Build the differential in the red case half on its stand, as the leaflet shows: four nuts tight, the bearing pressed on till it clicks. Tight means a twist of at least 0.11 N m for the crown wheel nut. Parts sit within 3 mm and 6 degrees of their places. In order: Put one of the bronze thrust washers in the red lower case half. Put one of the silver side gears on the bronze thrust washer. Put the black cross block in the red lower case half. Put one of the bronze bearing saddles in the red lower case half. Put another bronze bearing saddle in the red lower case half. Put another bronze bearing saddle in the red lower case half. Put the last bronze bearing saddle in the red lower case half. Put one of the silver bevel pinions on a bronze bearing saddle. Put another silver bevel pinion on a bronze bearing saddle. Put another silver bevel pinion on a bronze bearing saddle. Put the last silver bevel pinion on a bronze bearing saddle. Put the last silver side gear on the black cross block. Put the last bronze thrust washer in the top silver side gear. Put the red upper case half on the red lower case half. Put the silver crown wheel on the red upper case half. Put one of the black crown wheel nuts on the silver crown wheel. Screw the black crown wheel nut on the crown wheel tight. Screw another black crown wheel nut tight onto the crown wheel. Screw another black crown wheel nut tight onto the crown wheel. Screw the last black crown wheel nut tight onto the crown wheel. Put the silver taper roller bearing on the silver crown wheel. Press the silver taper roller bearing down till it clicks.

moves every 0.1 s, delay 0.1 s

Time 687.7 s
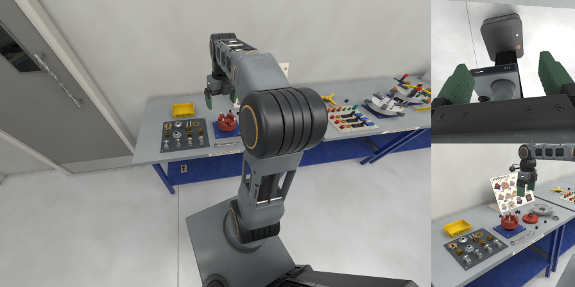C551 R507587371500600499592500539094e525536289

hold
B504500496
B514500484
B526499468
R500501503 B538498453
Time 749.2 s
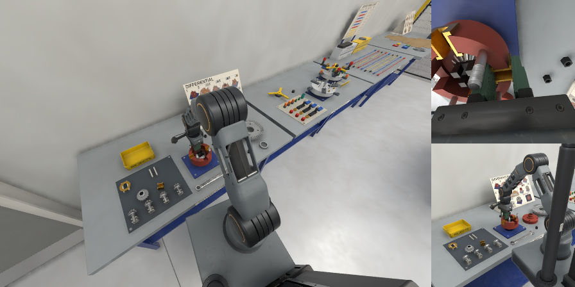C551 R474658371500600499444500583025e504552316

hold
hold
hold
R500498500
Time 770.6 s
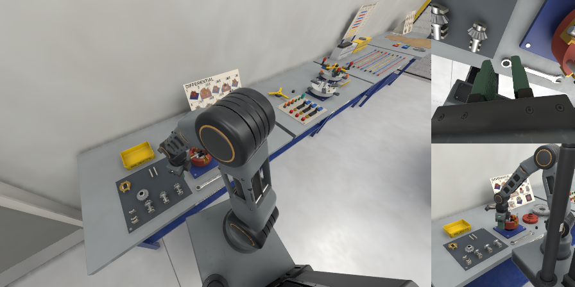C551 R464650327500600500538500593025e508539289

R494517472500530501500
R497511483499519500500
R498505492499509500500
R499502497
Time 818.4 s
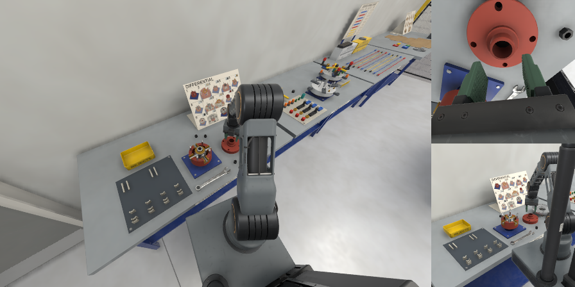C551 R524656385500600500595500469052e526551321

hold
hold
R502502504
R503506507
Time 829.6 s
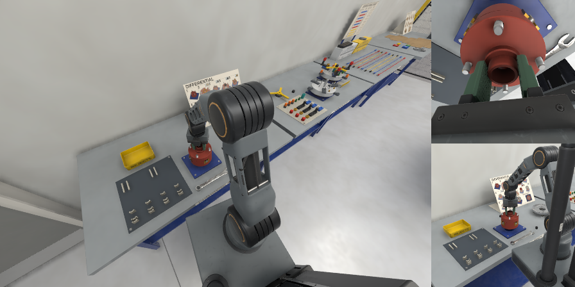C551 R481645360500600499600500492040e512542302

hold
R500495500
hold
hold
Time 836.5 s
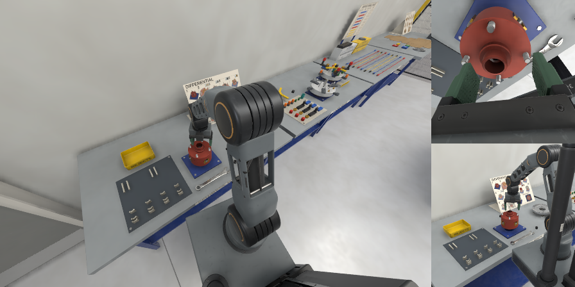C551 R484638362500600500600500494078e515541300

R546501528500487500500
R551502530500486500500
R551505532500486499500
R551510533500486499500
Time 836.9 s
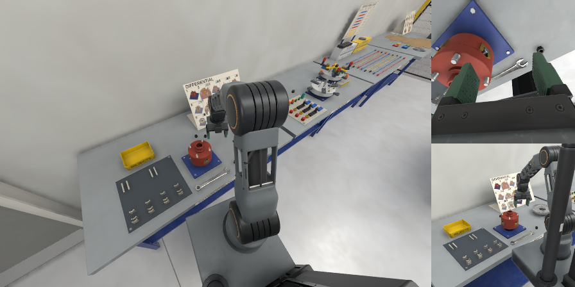C551 R506639376500600499599501516078e520542306

R552513532501486500500
R552516532501485500500
R551518532500485499500
R550519532500486499500
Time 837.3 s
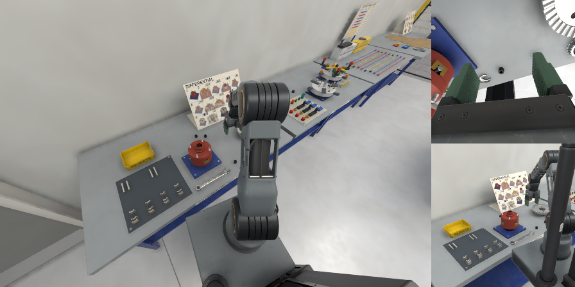C551 R528644390499600499593501538078e527549318

R547518530501487499500
R540515524501489499500
R530511518500492500500
R518507511500495500500
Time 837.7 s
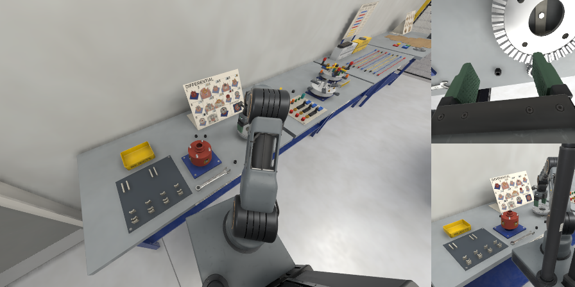C551 R547651402500600499584501554078e536559329

R508504505
R502501502501499499500
hold
hold
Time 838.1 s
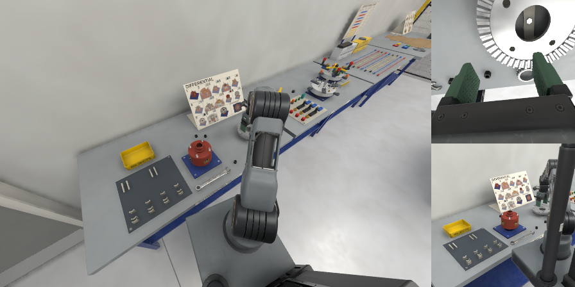C551 R551653404500600499582500557078e538563332

hold
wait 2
R499500501
hold
hold
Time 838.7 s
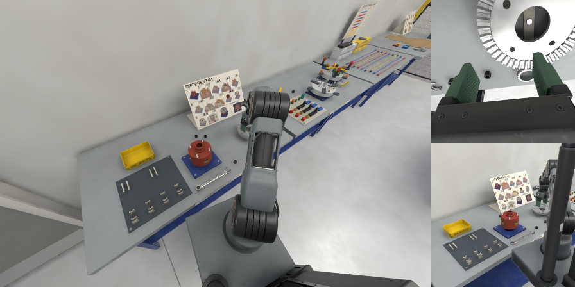C551 R551653405500600499582500557078e538562332

hold
R497503503
R494506507
R492514510500501501500
R492522511
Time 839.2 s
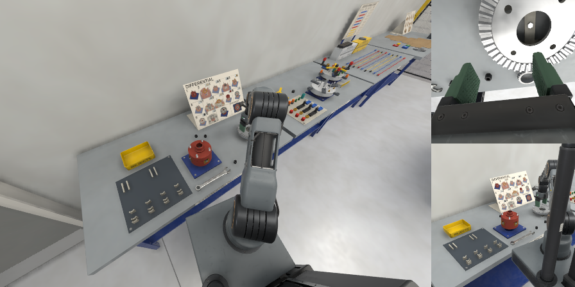C551 R549654406500600499582500557078e538564333

R495526507
R498528503
R500527500
R500524500
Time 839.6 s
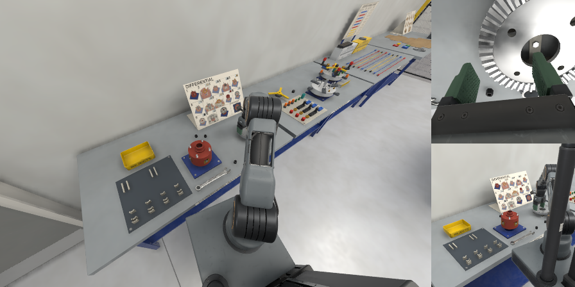C551 R547663409499600499583501556078e537571338

R500516500
R500508500
hold
hold
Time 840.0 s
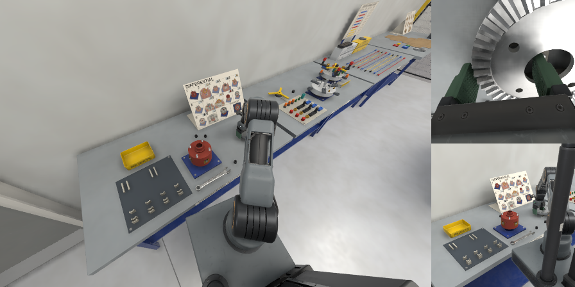C551 R547673409499600499583501556078e538575341

hold
R500500500500500500460
R500500500500500500460
R500500500500500500460
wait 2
R500500500500500500460
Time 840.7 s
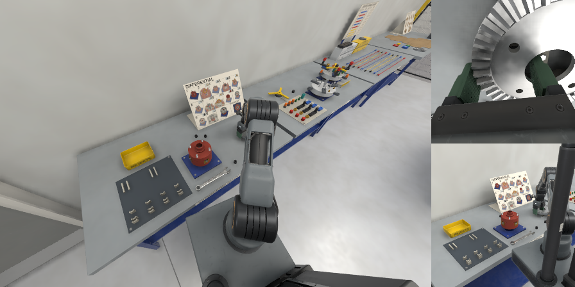C551 R547673409499600499583501556068e538575341

R500500499500500500490
R500500499500500500490
R500500499500500500490
R500499499
R500497499499500502500
R499494499498500504500
R499490500496500506500
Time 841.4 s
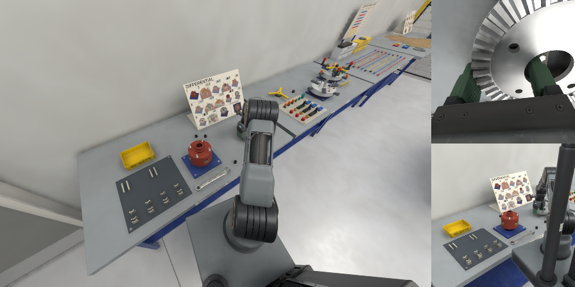C551 R547673409499600499582501557067e538575340

R500487500494501508500
R501485500493500510500
R502484500494500510500
R502484501494501509500
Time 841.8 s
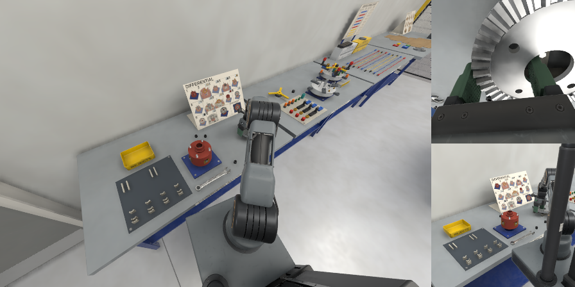C551 R547668409487599491581516556067e540577341

R503483502494501509500
R504481502494500508500
R504477502496500507500
R504475502498501504500
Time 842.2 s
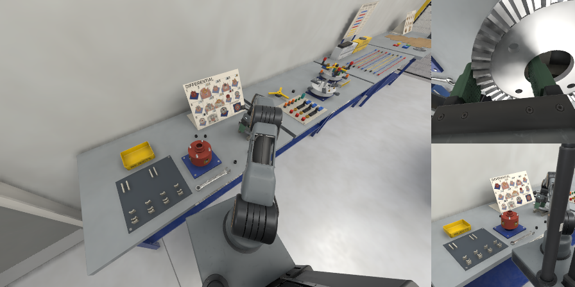C551 R548663409473594481578533553067e544584343

R503475502499500501500
R501476501500500500500
R497476499
R493476494
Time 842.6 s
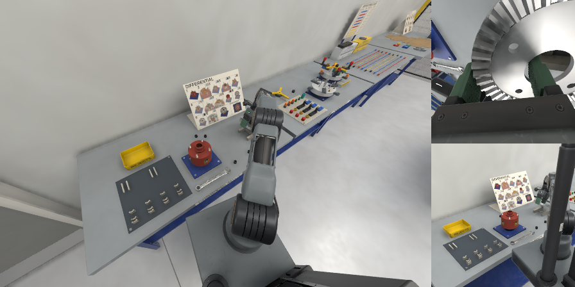C551 R548654410464590475575543551067e546585343

R488477489
R482477485
R476476481
R472476478
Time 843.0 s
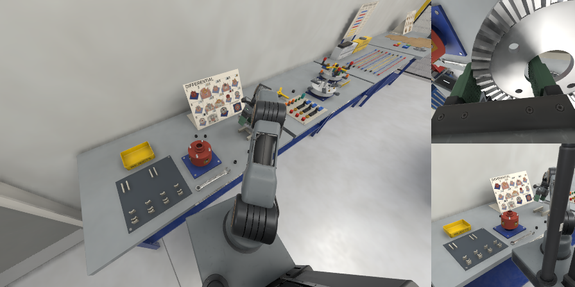C551 R544647406464590476575543550067e543574339

R470476476
R468476474
R467476474
R467476474
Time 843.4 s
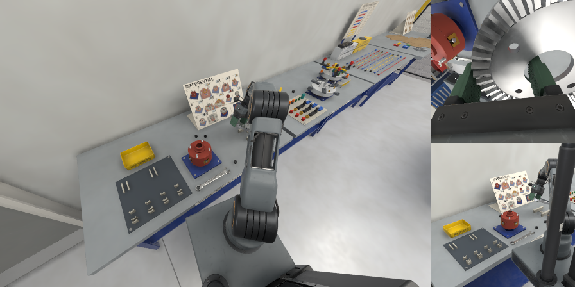C551 R529638394464590476575543550067e536560329

R468476474501500498500
R468477474
R468478474
R470481476
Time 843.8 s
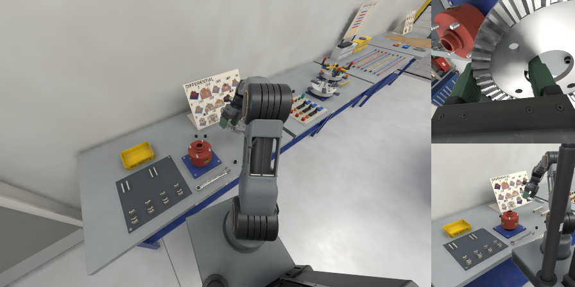C551 R514630382465590475575543550067e530549318

R472484478
R477488482
R483492486
R489496490
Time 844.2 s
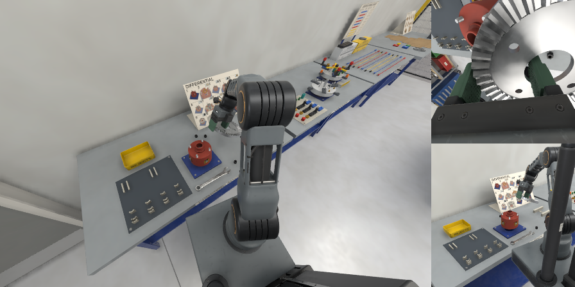C551 R502625373465590475575543550067e525544309

R493500495
R497502498
R500503499
R501502500
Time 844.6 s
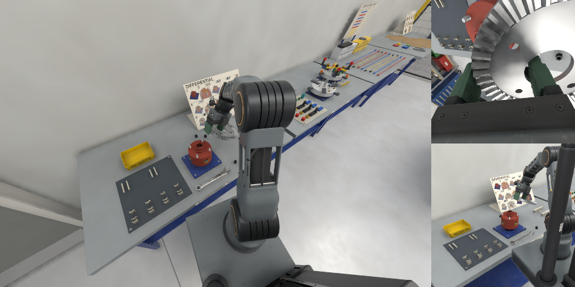C551 R498626370465590475575543550067e524543307

hold
R501497500
R502496500502500497500
hold
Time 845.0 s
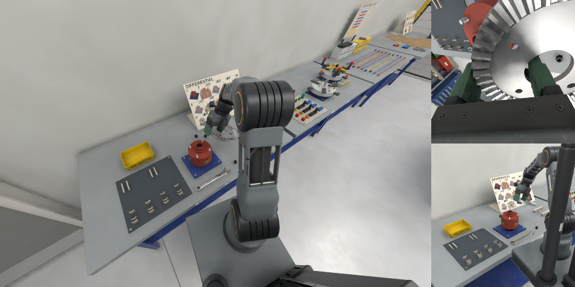C551 R497629369465590475575543550067e524543308

R501495500502500497500
R501495500
R501495500502500497500
hold
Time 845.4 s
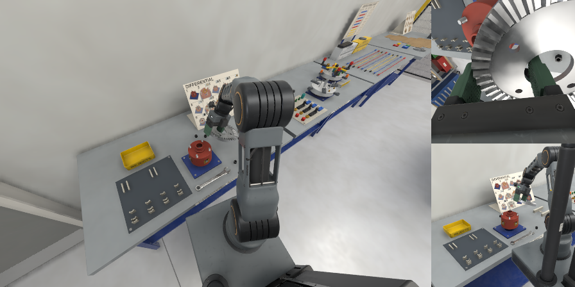C551 R497629369466591476575542550067e524543308

hold
hold
R502495500
R503495500
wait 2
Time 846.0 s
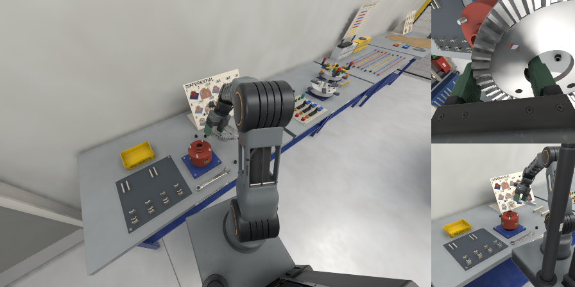C551 R498629369466591476576541551067e524543307

hold
R498495498
R494495496
R485495490
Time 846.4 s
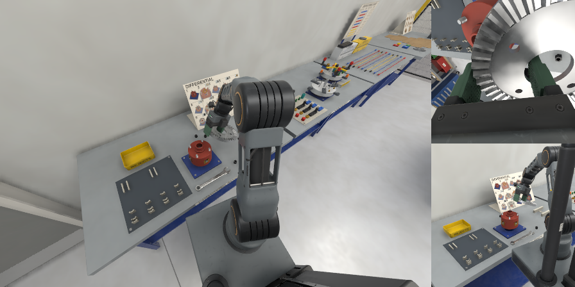C551 R497629369466591476576541550067e524543307

R476495485
R470494481502499498500
R468495480
R467495479
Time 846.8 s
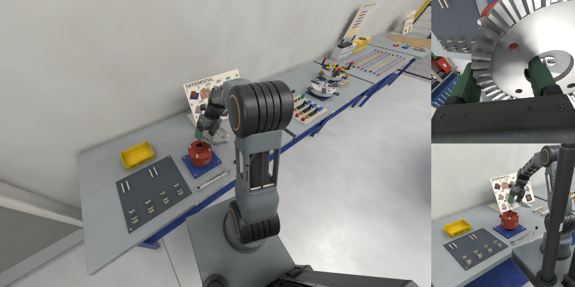C551 R487629363467591476576541551067e521541303

R467496480
R470498482
R475502484
R485505490
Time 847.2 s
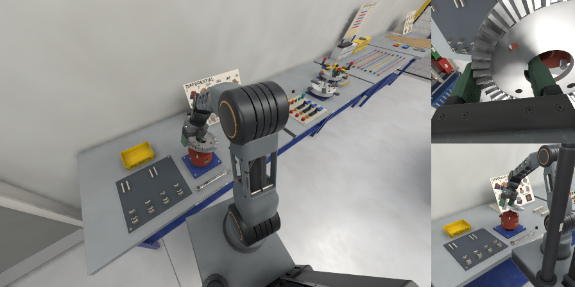C551 R471630353467591476576541551067e517540299

R493506495
R499503499
R501500500
hold
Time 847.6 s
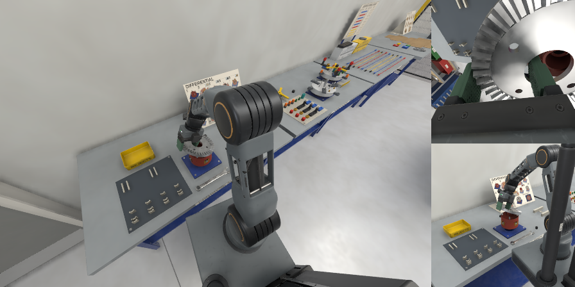C551 R467634351467591476575541551067e515541300

R502497500503500497500
R501499499504500495500
R500501499505499492500
R499502499507500490500
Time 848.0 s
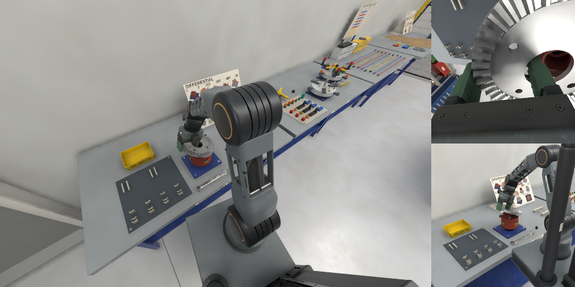C551 R467635351471593479577536553067e514541299

R499504499509500488500
R499505498510499486500
R499506499510500486500
R500506500510500486500
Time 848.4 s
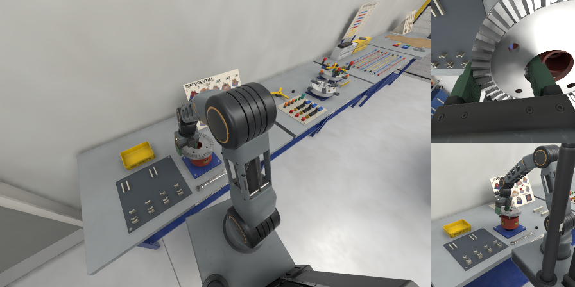C551 R467639350487599490581516556067e512541298

R501506500510499485500
R501506500510499485500
R501505500510500487500
R502503500508500489500
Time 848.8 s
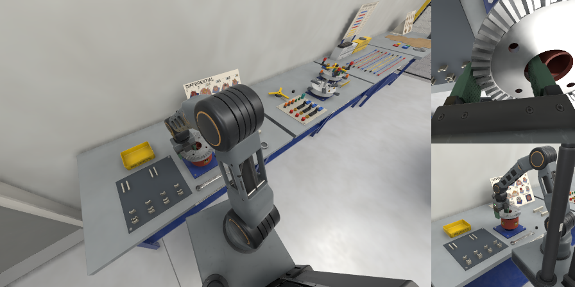C551 R467644351507600504582492557067e507542298

R502502500506500491500
R501500500504500494500
hold
R500497499502499498500
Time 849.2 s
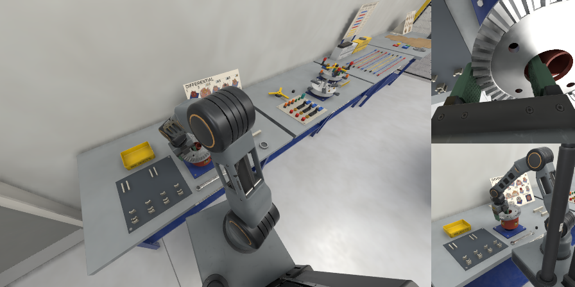C551 R467646351516598510581481556067e504543298

hold
hold
hold
R500495499501500498500
hold
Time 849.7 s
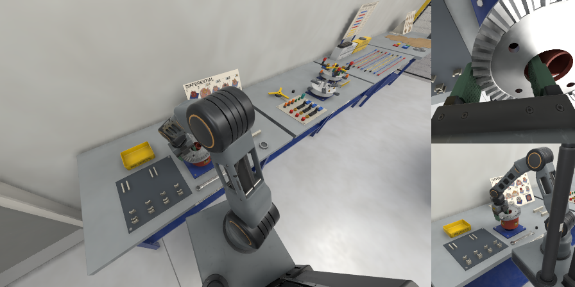C551 R467646351517598511580480556067e503543298

hold
R500496500502500498500
R501500500501500500510
R501500500500500500504
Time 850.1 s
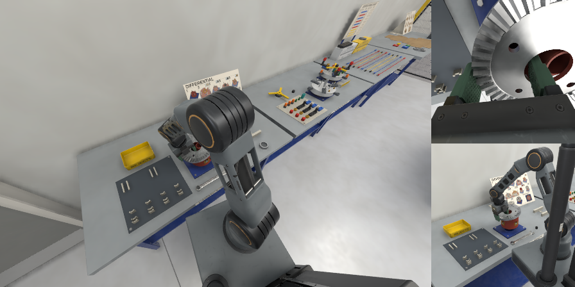C551 R467646351517598511580480556067e503543298

R501500500
hold
hold
hold
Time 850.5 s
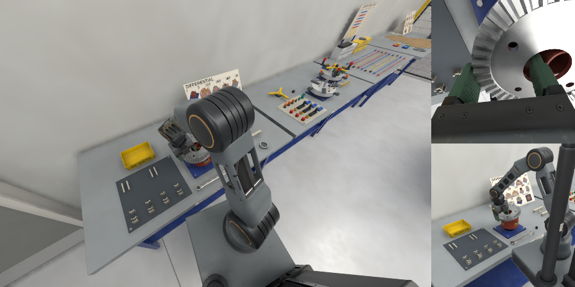C551 R467646351517598511580480556071e503543299

R500500500
R500497500500500501500
R499494499
R499491499
R498490499
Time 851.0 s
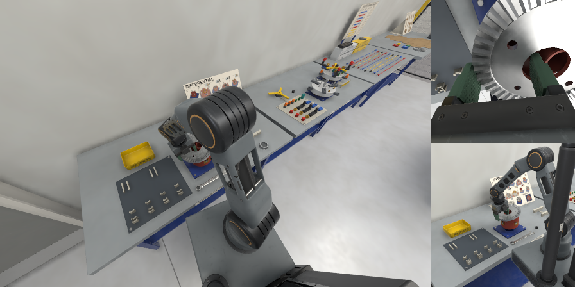C551 R467645351516598511581480556071e504543298

R497492498499500500500
R494497496
R491501494
R491503493
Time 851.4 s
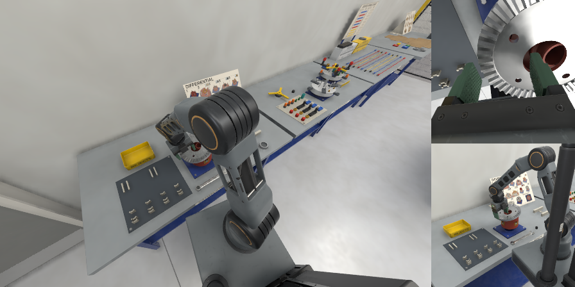C551 R466642350516598510581481556071e505542297

R493504495
R495504497
R498502499500501501500
hold
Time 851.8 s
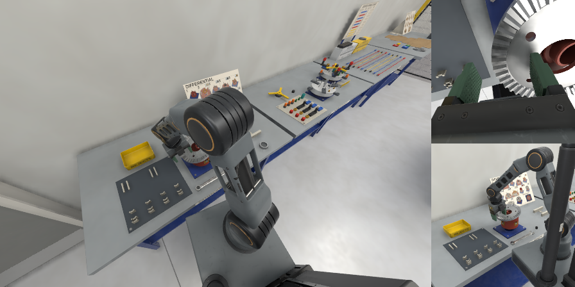C551 R462644347516598510581481556071e503543297

R501500500500500500500
R500500500
hold
R500500500
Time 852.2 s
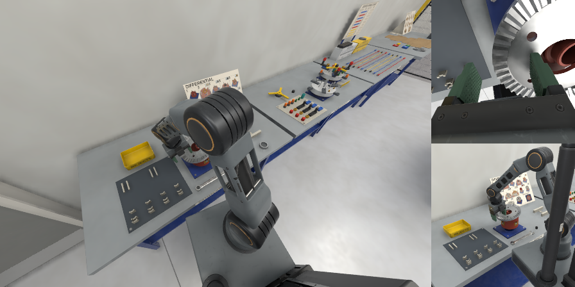C551 R462644347516598510581481556071e503543297

R500501500501500499500
R500502500501500498500
R500503499501500498500
hold
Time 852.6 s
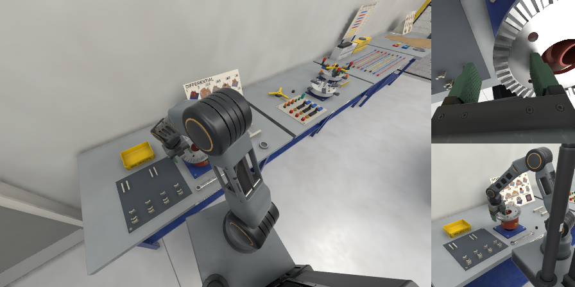C551 R462644347517598511581479555071e502543297

R501501500
hold
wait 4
R499500500
hold
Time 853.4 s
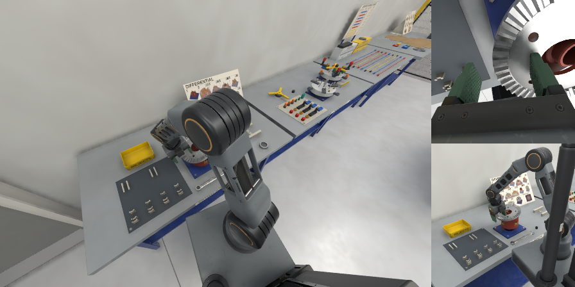C551 R462645347518598512580478555071e502543297

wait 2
R500500500500500500460
R500500500500500500460
R500500500500500500460
R500500500500500500460
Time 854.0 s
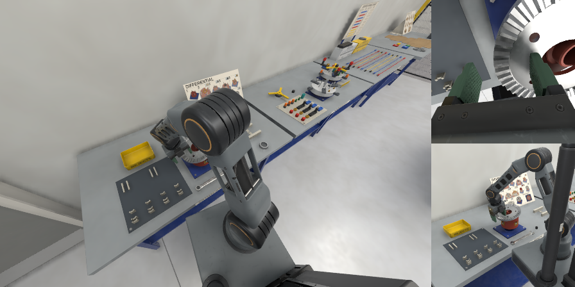C551 R462645347518598512581478555067e501543297

R500500500500500500460
R500500500500500500460
R500500500500500500460
hold
